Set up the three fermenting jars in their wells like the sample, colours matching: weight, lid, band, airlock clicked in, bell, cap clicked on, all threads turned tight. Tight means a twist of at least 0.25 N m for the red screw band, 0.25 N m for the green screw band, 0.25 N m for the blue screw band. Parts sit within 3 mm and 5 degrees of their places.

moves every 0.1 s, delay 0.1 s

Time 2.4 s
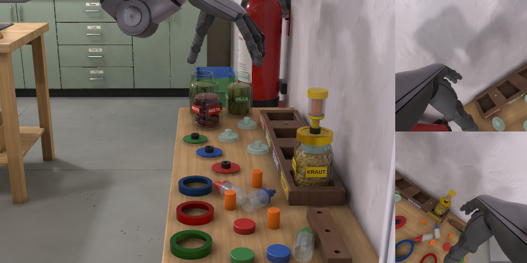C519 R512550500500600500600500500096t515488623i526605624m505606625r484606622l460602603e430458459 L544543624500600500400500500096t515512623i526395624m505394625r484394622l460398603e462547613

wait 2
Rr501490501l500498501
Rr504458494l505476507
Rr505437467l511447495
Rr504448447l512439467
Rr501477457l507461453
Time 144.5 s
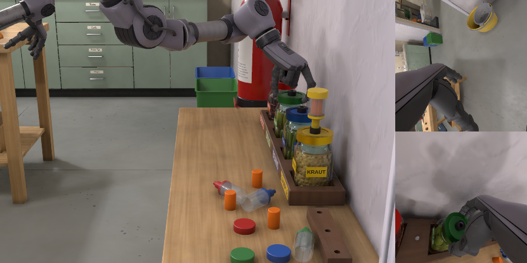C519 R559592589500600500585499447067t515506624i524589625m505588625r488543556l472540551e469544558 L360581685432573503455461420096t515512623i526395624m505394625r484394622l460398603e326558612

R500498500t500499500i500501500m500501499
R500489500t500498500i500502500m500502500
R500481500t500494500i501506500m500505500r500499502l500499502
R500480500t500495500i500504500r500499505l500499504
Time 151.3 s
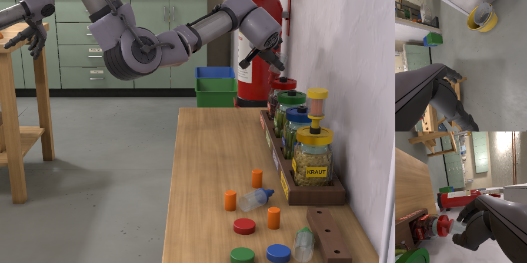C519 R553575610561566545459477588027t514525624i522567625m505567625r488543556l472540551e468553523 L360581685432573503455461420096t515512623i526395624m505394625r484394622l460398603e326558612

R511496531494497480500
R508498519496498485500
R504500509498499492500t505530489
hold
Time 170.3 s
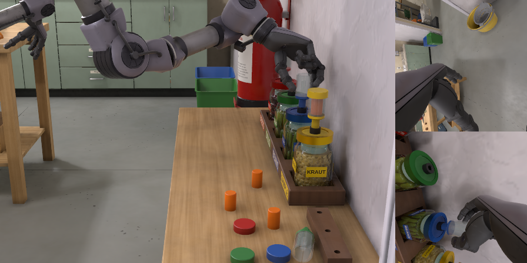C519 R560577554522576439594500533039t514520624i523574625m505573625r489540565l473537559e461556531 L360581685432574503455461420096t515512623i526395624m505394625r484394622l460398603e326558612

R500500500
Rt500502500m500499500
Rt500505500i500496500m500496500
R500500500500500501500m500496500
Rt500504500m500496500
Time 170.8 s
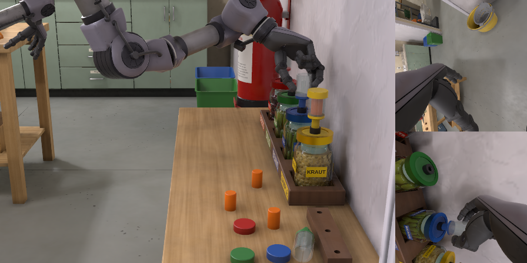C519 R560577554522577440594500534036t515522624i523573625m505572625r489540566l473537559e461556531 L360581685432573503455461420096t515512623i526395624m505394625r484394622l460398603e326558612

Rt500504500i500496500m500496500
Rt500499500m500495500
Rt500501500i500501500m500499500
Rt502521494i499493498m500492497r500500499l500500499
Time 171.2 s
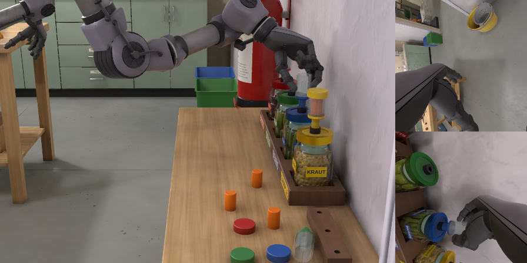C519 R559577554521577440594501534030t515524625i522569625m505568625r489540566l473537559e461556531 L360581685432573503455461420096t515512623i526395624m505394625r484394622l460398603e326558612

Rt504541483i499483494m500484492r500500497l500500498
Rt507550472i498475491m500476488l500500497
Rt507548474i498475491r500500497
R499503499i498474490m500474487r500500497l500500498
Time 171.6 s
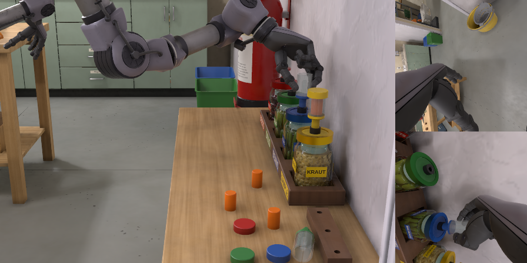C519 R559577554521577440594501534025t514528624i522569625m505568625r489540563l473537557e461556531 L360581685432573503455461420096t515512623i526395624m505394625r484394622l460398603e326558612

R498507499499500500500l500500498
R497510499499501501500t508547473r500500497l500500498
R496513498
R494516498500500503500r500501497l500501498
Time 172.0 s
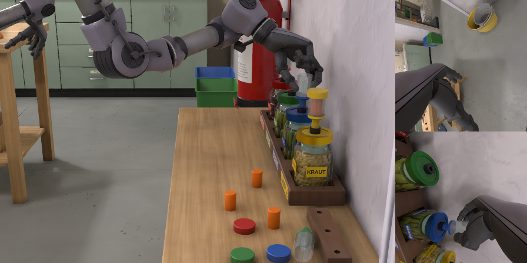C519 R559578554521576439594500533025t512528624i522568624m505568625r489540559l473537554e461556532 L361581685432574503455461420096t515512623i526395624m505394625r484394622l460398603e326558612

R493518497500500504500
R493518497
R493516497t511548473i498475492m500475488r500501499l500501498
R495511498499500502500
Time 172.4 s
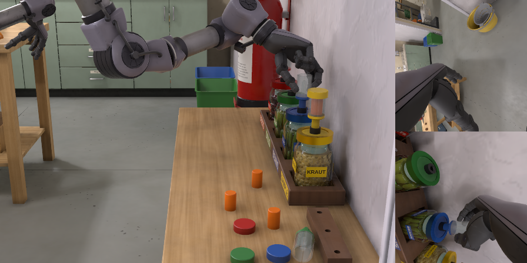C519 R559578554521577439594500533025t511527624i522567624m505567624r488541557l473538553e460556532 L361582685432574503455461420096t515512623i526395624m505394625r484394622l460398603e326558612

R498505498500500501500
R499500499500500501500r500501499l500501499
R501497499500499500500
R501496499
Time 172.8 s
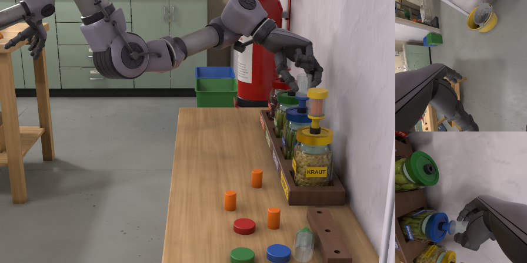C519 R559578554521577439594500533025t512528624i522568625m505567625r488542556l472540551e461556531 L360582685432574503455461420096t515512623i526395624m505394625r484394622l460398603e326558612

R501495500
R501495500
hold
hold
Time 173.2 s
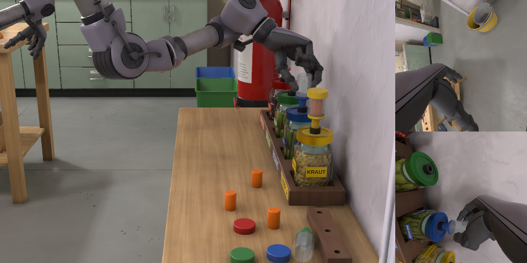C519 R559577554522577440594500534025t513528624i522568625m505567625r488542556l472540551e461556531 L360581685432573503455461420096t515512623i526395624m505394625r484394622l460398603e326558612

Rt507548473i498474490
Rt505538483i498480494m500481492
R501500500t501514497i499493499m500493498
R501502500t500499500i500501500m500501500
hold
Ri500501500
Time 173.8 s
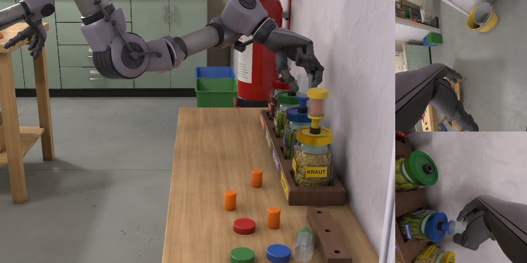C519 R560577554522577440594499534029t514525624i522569625m505569626r488542556l472540551e461556531 L360581685432573503455461420096t515512623i526395624m505394625r484394622l460398603e326558612

Rt500501500i500501500m500501500
R500500501t500499500i500503500m500503500
Rt500494500i501507500m500506500r500499503l500499503
R499499502t501489499i501509500m500509500r500498506l501498505
R497491507t501488499i501511500m500511500r500497507l501498506
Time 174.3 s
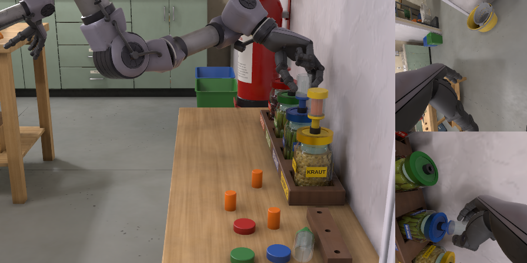C519 R560577554522576439594500534035t514523624i523573625m505572625r488542556l472540551e461556531 L360581685432573503455461420096t515512623i526395624m505394625r484394622l460398603e326558612

R494482512501501499500t501489500i501511500m500511500r500499506l500499505
R491475507506509492500t500491501i501511500m500511500r500500504l500500504
R486475493511518484500t500491501i501510500m500510500r500500503
R478483472515526480500i501505500m500506500r500500502
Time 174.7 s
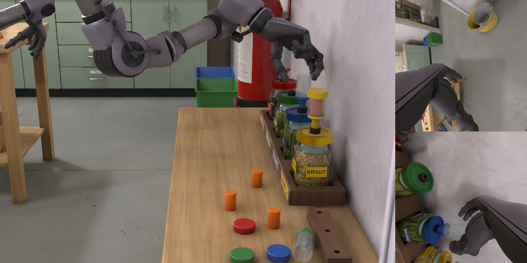C519 R558571557523578441596494529063t515509624i524587626m505586625r489540564l473538558e460556535 L360581685432573503455461420096t515512623i526395624m505394625r484394622l460398603e326558612

R471493455518531478500t500497500m500502500
R468506443518533480500i500499500m500499500
R469515440516532484500i500498500
R474521440514530487500
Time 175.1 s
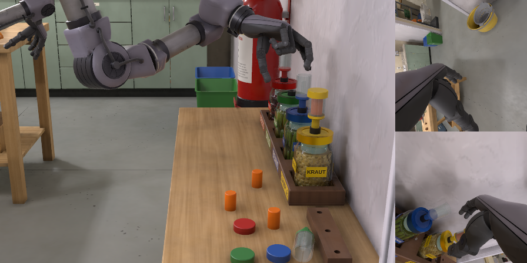C519 R547567541524584451592464484074t515503625i525592626m505591625r489540566l473538559e451560522 L360581685432573503455461420096t515512623i526395624m505394625r484394622l460398603e326558612

R479525437513529489500
R487528436513528491500
R494529435512528492500
R499529436512527493500
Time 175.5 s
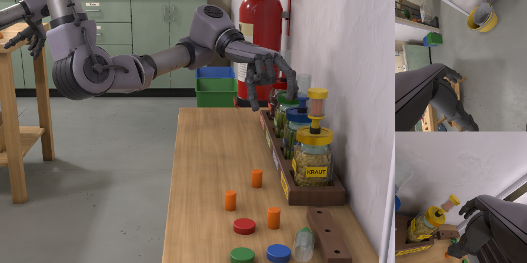C519 R538577516520590460570458442072t515503625i524590625m505590625r489540566l473538559e447557500 L360581685432574503455461420096t515512623i526395624m505394625r484394622l460398603e326558612

R502530435512527494500
R505529435512527494500
R507529437512527494500
R507530437514528494500
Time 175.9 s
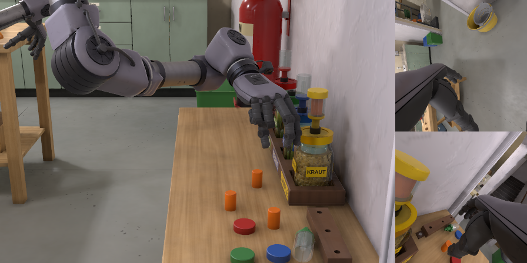C519 R538590490516594470538466414072t515503625i524590626m505590625r489540566l473538559e454547480 L360581684432574503455461420096t515512623i526395624m505394625r484394622l460398603e326558612

R506529440515528493500
R506528446516528493500
R505527453516527493500
R504520469513521494500
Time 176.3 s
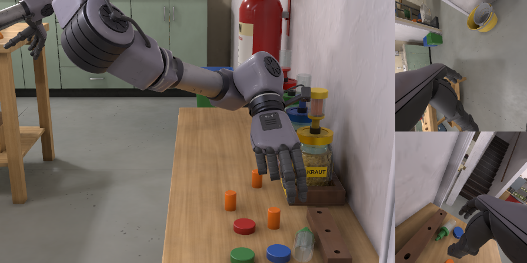C519 R541601468515597482502482402072t515503625i524590626m505590625r489540566l473538559e462535469 L360581685432574503455461420096t515512623i526395624m505394625r484394622l460398603e326558612

R502514480510514495500
R501507492505507497500
hold
hold
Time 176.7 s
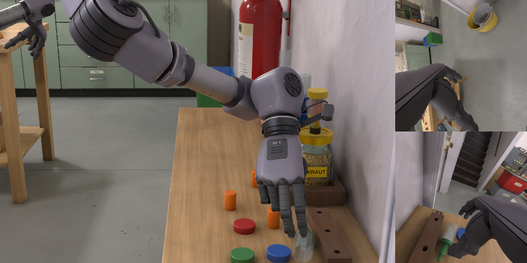C519 R543609456520598495474500403072t515503625i524590626m505590625r489540566l473538559e465531467 L360581684432574503455461420096t515512623i526395624m505394625r484394622l460398603e326558612

R499500500
hold
R500502500i500499500m500498500
R503511500t500504500i500495500m500495500
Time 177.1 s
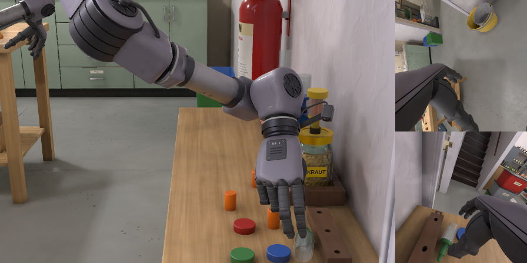C519 R542609456520598494474500403072t515503625i524590626m505590625r489540566l473538559e465531467 L360581685432573503455461420096t515512623i526395624m505394625r484394622l460398603e326558612

R505521500t500507500i499492500m500492500
R504521501t500510500i499490500m500490500
R502512501t500510500i499489500m500489500
R501505499t500510500i500495500m500495500
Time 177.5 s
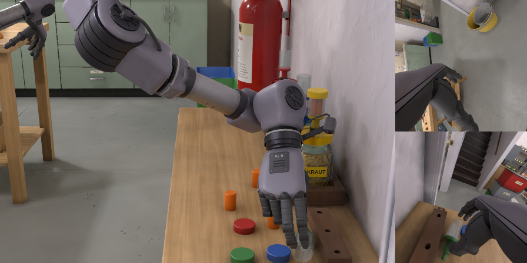C519 R544616456520598495474500403058t515509625i524583626m505582626r489540566l473538559e465537474 L360581685432573503455461420096t515512623i526395624m505394625r484394622l460398603e326558612

Rt500503500i500499500
Ri500499499m500499499r500500499
Rt501507499i500496499m500496499r500500497l500500498
hold
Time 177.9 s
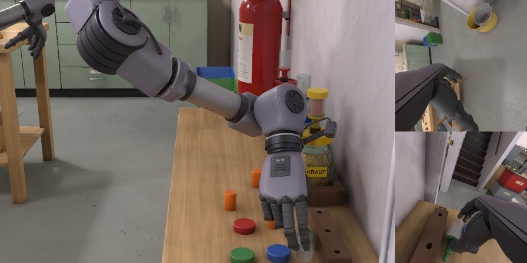C519 R544617456520598494474500403051t514513625i523579625m505579625r489540566l473538559e465538475 L360581685432574503455461420096t515512623i526395624m505394625r484394622l460398603e326558612

R499500500t501509499i500495500m500495499r500500497l500500497
R499491500r500500497
R498481500500499501500t501507499i500496500l500500498
R492474501499492502500t500507500i500495500m500496500r500500497l500500498
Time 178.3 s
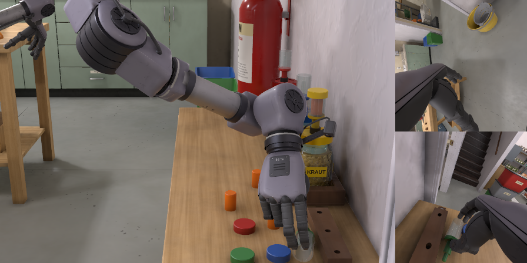C519 R544616456520598494474500403047t515514624i523577625m505576625r489540562l473538556e465537474 L360581685432573503455461420096t515512623i526395624m505394625r484394622l460398603e326558612

R480474503497485504500t500508499m500493499r500501497l500500498
R462484509496478508500
R448495516496473510500t500509499i500497500m500492498r500501498l500501498
R441504521498472510500
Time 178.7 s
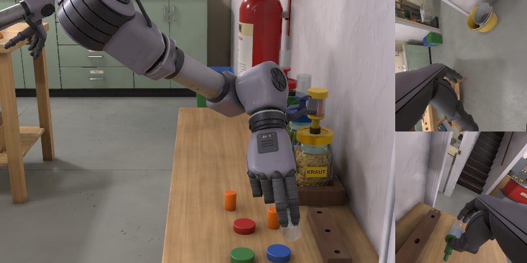C519 R536606458516598494493495400045t515516624i523574625m505577626r488541558l473538554e461523459 L360581684432574503455461420096t515512623i526395624m505394625r484394622l460398603e326558612

R442508523500473510500r500501498l500501498
R450510522502476508500
R457511519503478507500
R469509513503482505500m500492498r500501499l500501499
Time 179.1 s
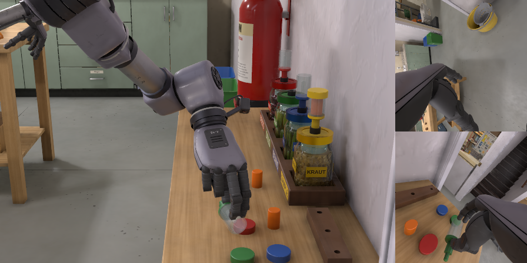C519 R515608466506600496528494404045t515516624i523574626m505577626r488542557l473539552e450515449 L360581685432573503455461420096t515512623i526395624m505394625r484394622l460398603e326558612

R481507509502486504500
R491504505
R496502502501498501500
hold
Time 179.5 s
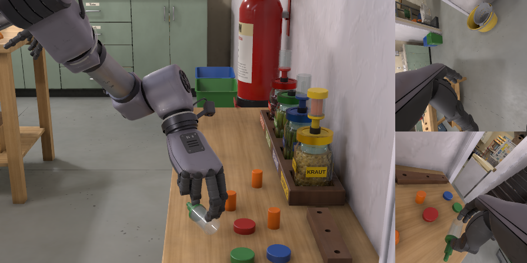C519 R503611471500600499550499413045t515516624i523574626m505577626r488543556l472540551e442515447 L360581684432573503455461420096t515512623i526395624m505394625r484394622l460398603e326558612

hold
R500499501497500498500
R500499502493500496500
R500505502
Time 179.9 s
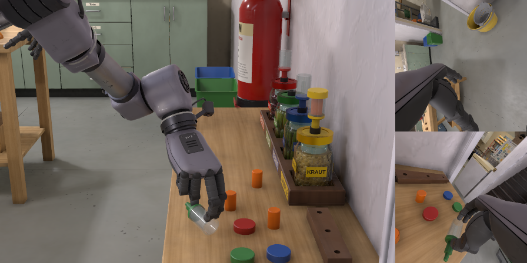C519 R503611471500600500550500413045t515516624i523574626m505577626r488543556l472540551e441516448 L360581685432573503455461420096t515512623i526395624m505394625r484394622l460398603e326558612

R500511501
R501512500499500499500
R500510501
R500506501
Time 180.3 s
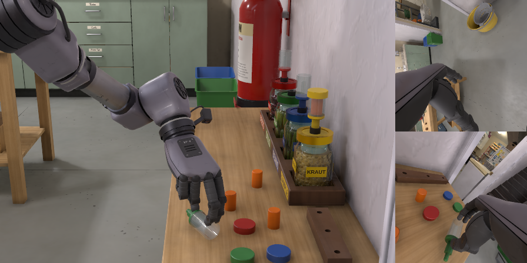C519 R503615471503600493550493414045t515516624i523574626m505577626r488543555l472540551e434525452 L360581684432573503455461420096t515512623i526395624m505394625r484394622l460398603e326558612

hold
hold
R499501499
Rt500507499m500494499
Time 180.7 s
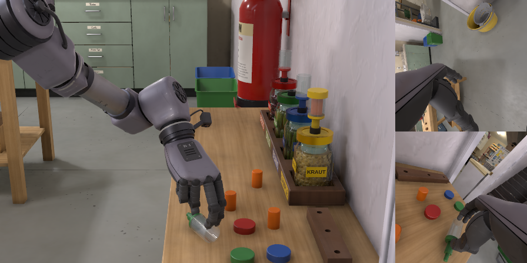C519 R503616472504600493550492414045t515515624i523573626m505576625r488543555l472540551e433527454 L360581685432573503455461420096t515512623i526395624m505394625r484394622l460398603e326558612

Rt500502500i500499500m500498500
Rt500499500i500501500m500501500
hold
Ri500502500m500502500
R500500499t500499500i500502500m500502500
Rt500497500i500505500m500504500
